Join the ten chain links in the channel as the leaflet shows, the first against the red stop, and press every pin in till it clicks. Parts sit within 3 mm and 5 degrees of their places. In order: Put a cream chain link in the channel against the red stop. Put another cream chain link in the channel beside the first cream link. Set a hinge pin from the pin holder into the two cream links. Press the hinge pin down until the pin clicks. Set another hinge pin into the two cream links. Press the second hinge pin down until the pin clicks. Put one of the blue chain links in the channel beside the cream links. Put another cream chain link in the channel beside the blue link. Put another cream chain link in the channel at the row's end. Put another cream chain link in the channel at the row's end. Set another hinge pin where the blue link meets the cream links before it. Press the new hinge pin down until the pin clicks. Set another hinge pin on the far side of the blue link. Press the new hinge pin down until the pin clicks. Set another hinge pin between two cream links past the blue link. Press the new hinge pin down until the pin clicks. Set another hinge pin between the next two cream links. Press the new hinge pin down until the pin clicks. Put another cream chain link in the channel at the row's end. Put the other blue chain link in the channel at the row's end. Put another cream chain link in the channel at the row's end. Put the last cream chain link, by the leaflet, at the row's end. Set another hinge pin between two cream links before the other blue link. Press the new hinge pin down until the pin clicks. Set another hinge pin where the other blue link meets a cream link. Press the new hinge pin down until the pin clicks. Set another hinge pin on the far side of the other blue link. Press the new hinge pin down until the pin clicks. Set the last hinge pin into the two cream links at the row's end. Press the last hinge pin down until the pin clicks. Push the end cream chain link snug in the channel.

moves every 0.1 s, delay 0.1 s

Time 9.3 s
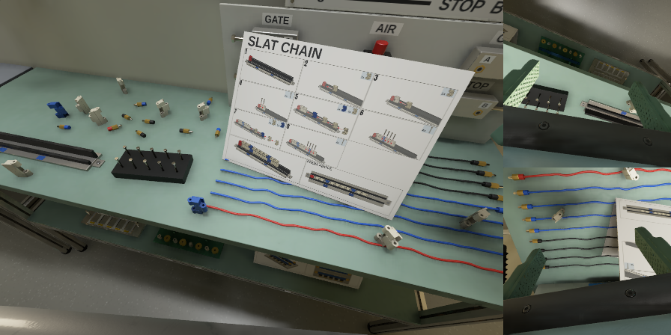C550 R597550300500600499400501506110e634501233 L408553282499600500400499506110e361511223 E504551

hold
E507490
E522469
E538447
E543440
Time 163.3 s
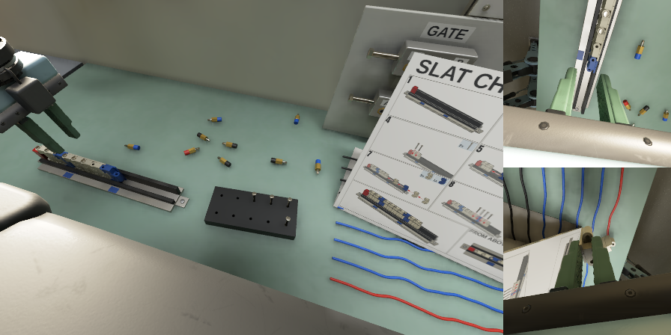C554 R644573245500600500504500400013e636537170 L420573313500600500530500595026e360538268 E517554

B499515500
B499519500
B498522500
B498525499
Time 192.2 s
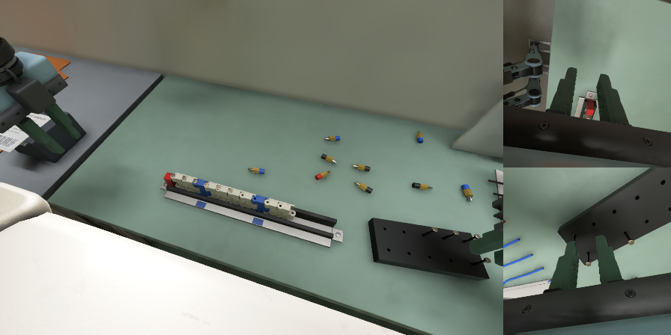C554 R595590270500600500415500553022e641543211 L420573313500600500530500595026e360538268 E517554

hold
hold
hold
R500511501500500500500
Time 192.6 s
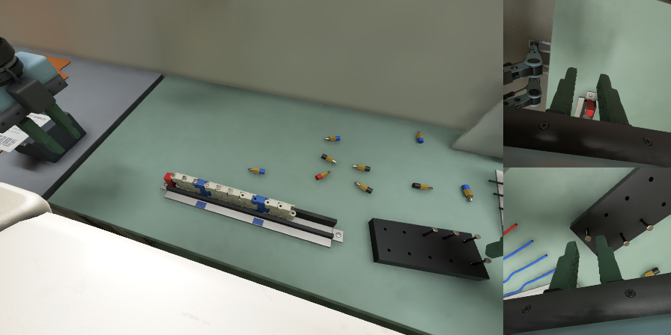C554 R599590269500600500420500560022e641543205 L420573313500600500530500595026e361538268 E517554

R500521502e499503502
R500518502499501500500e500502502
R500508501
hold
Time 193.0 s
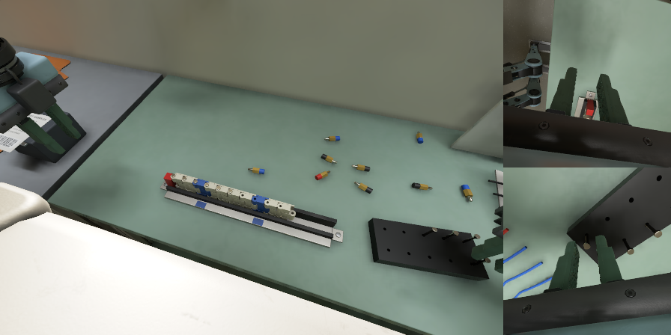C554 R599597270500600499420500560022e641544206 L420573313500600500531500595026e361538268 E517554

hold
R500500500500500500478
hold
hold
hold
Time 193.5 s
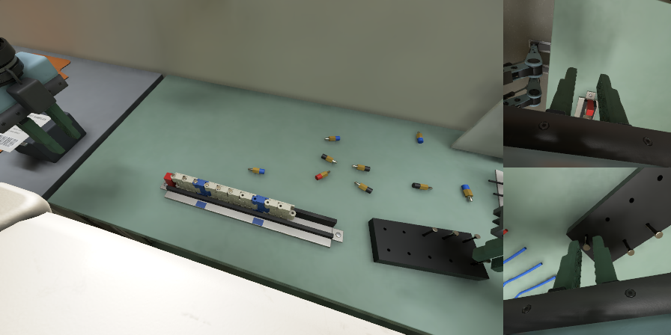C554 R599597270500600499420500560008e641544206 L420573313500600500531500595026e361538268 E517554

R500497500
R500484500
R500470500
R499465500
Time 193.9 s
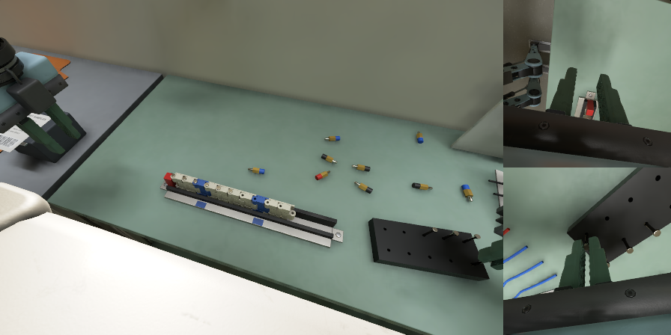C554 R599594270500600499420500560007e641543206 L420573313500600500530500595026e361538268 E517554

R499468500
R500481500
R501494500
hold
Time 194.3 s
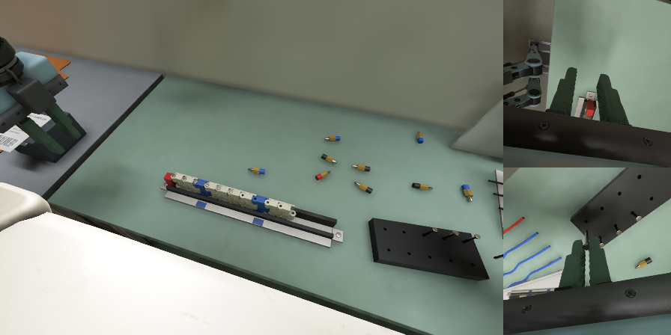C554 R598581270500600499420500560007e641540208 L420573313500600500530500595026e361538268 E517554

R500500500
R496499501
R480497505
R463495511e494495536
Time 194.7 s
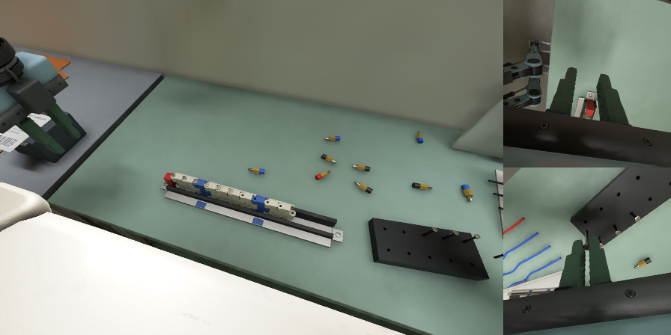C554 R597581271500600499420500561007e641540208 L420573313500600500531500595026e360538268 E517554

R452495515e491494546
R447495515e485496553
R446496515e481496554
R446497515e476493553
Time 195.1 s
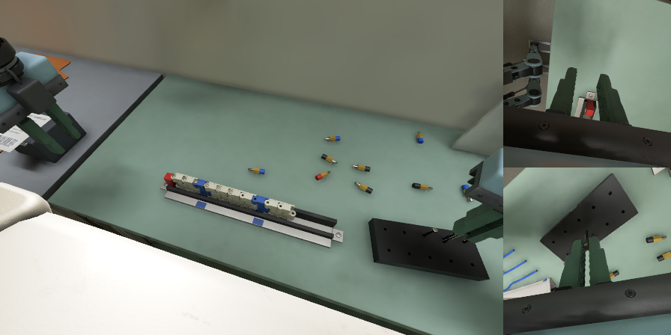C554 R576579276501600499420501560007e637538227 L420573313500600500531500595026e361538268 E517554

R446497516
R445497516
R446499516501499501500
R446499516
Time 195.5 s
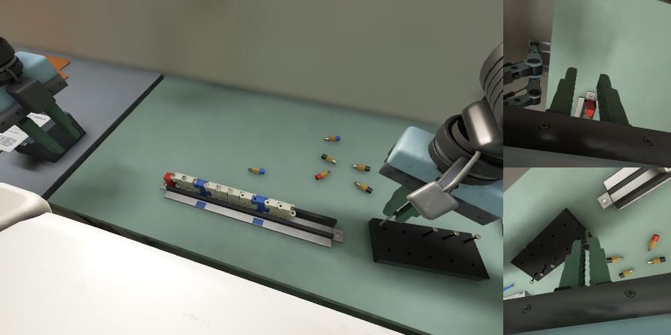C554 R552578283501600499420501560007e624535251 L420573313500600500530500595026e361538268 E517554

R446500515
R446500515
R446501516
R446502516e451494527
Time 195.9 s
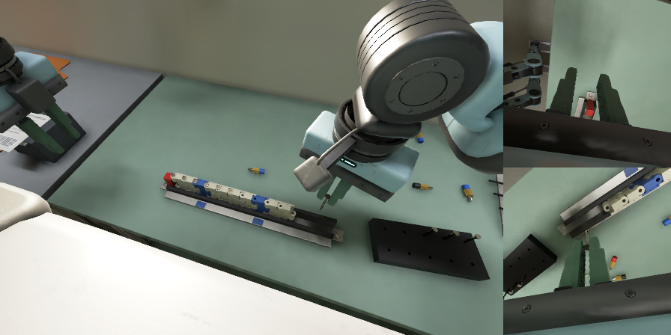C554 R529578290501600500420500560007e605534268 L420573313500600500530500595026e361538268 E517554

R446503515
R448504515
R454506514
R462506511
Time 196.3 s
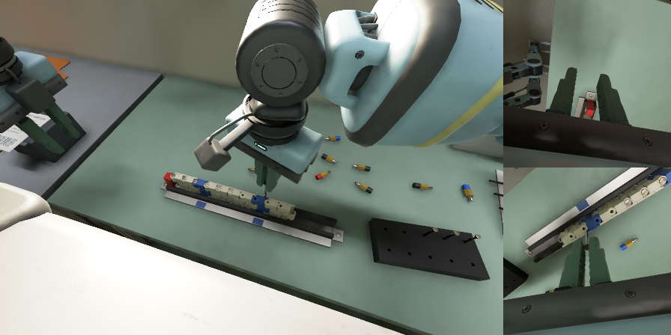C554 R505579296501600500420501560007e583533279 L420573313500600500530500595026e361538268 E517554

R478503506
R493501502
hold
hold
